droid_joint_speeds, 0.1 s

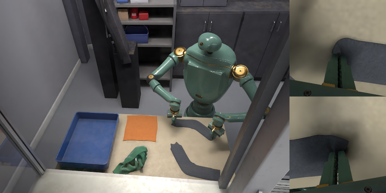R joints 76 23 -89 97 100 -102 -108, 449 -67 14, -1 0 -100, 57 -82 -1, 4. L joints 63 55 -76 115 96 -101 70, 417 250 14, 1 0 -100, -34 -94 0, 3. Torso joints 296. Base. Camera 1451 423 1334, -58 -44 -68, -58 82 -4

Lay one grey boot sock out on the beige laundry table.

[-0.01, 0.02, 0.00, 0.03, -0.04, 0.02, 0.01, 1.00, 0.00, 0.00, 0.00, 0.01, 0.00, 0.00, 0.01, 0.96, 0.000, 0.000, 0.000, 0.00]
